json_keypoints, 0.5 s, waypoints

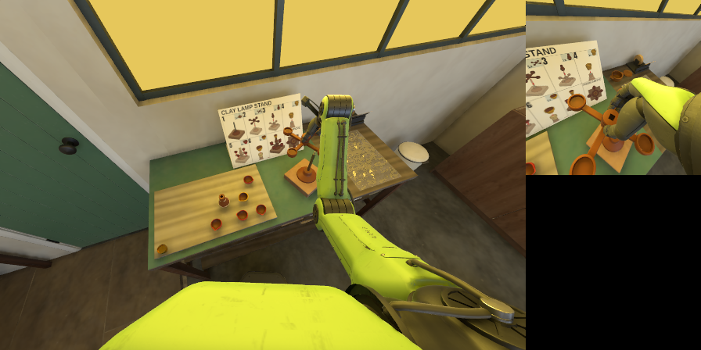R 642 -155 1100, 2 35 -94, 84 -51 -17, 27, tips 15 24 124, 24 66 125, 6 66 125, -10 43 56. Base. Camera 122 2 1584, 56 2 -83, 3 -100 0
{"arm": {"points": [639.5, -196.6, 1212.7, 622.3, -142.8, 1104.3, 661.7, -166.8, 1096.2], "thumb": [15.4, 23.9, 124.2], "index": [23.6, 65.5, 125.1], "middle": [6.2, 66.1, 125.4], "ring": [-10.2, 43.3, 56.1]}, "base": [0.0, 0.0, 0.000]}

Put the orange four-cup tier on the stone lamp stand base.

{"arm": {"points": [618.6, -241.1, 1182.0, 613.7, -195.0, 1070.2, 638.8, -214.3, 1065.7], "thumb": [17.1, 45.3, 118.3], "index": [22.6, 56.4, 122.3], "middle": [5.8, 53.3, 119.7]}}
